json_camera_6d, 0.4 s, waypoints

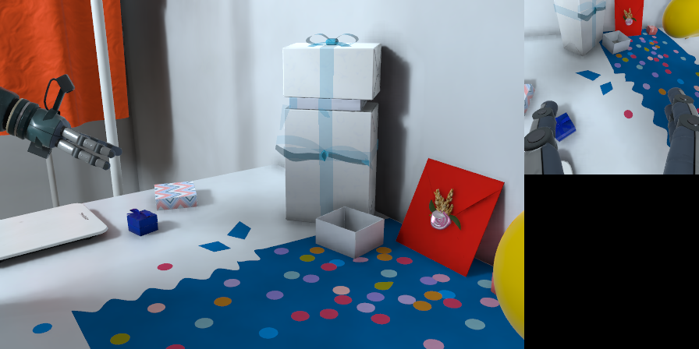R -242 -33 917, 91 38 17, 13 13 -98, 106, tips 0 -63 122, 10 62 123, -10 62 123. Camera 424, -3 -95 -32
{"arm": {"position": [-0.242, -0.033, 0.917], "rotation": [0.397, -0.915, -0.071, 0.128, 0.132, -0.983], "gripper": 0.106, "thumb": [0.000, -0.063, 0.122], "index": [0.010, 0.062, 0.123], "middle": [-0.010, 0.062, 0.123]}}

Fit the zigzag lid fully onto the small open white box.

{"arm": {"position": [-0.239, -0.031, 0.932], "rotation": [0.431, -0.775, -0.463, -0.057, 0.489, -0.871], "gripper": 0.106, "thumb": [0.000, -0.063, 0.122], "index": [0.010, 0.062, 0.123], "middle": [-0.010, 0.062, 0.123]}}
